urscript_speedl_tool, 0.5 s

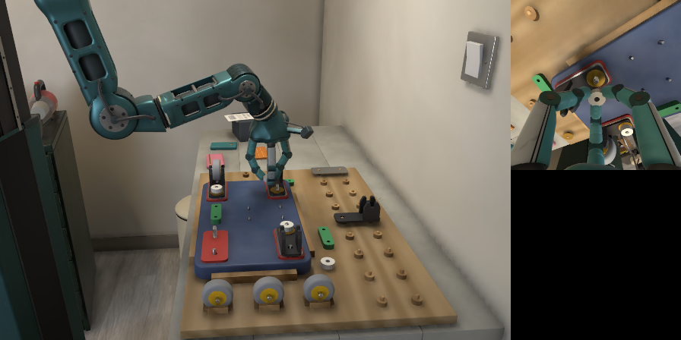R 28 427 958, 0 100 0, -83 0 -56, 20, tips 0 -18 151, 16 9 152, -16 9 152. Base. Camera 1323, -1 40 92, 100 1 0

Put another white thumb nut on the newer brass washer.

speedl(in_tool([0.033, -0.024, 0.004, 0.00, 0.00, 0.02]), a=5)
rq_move(246)
set_thumb([0.000, 0.000, 0.000])
set_index([0.000, 0.000, 0.000])
set_middle([0.000, 0.000, 0.000])
set_base([0.000, 0.000, 0.000])
